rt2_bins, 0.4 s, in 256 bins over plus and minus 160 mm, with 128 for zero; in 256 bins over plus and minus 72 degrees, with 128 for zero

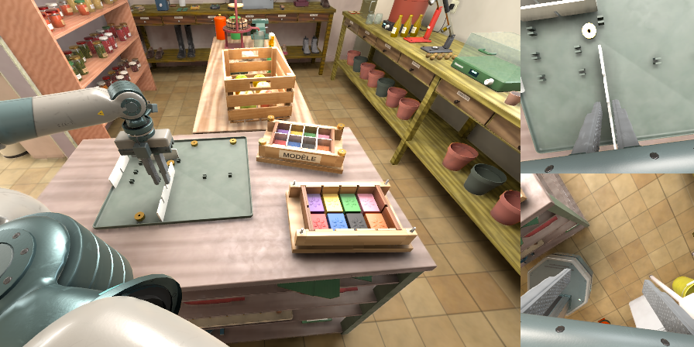R 432 -378 1031, 0 0 -100, 0 -100 0, 128. L 352 569 915, 0 0 -100, 64 -77 0, 20. Base. Head 34 45. Camera 120 47 1422, 59 40 -70, 56 -83 0

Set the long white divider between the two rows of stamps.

0 128 128 128 128 128 128 0 128 127 122 128 128 128 216 128 128 128 128 128
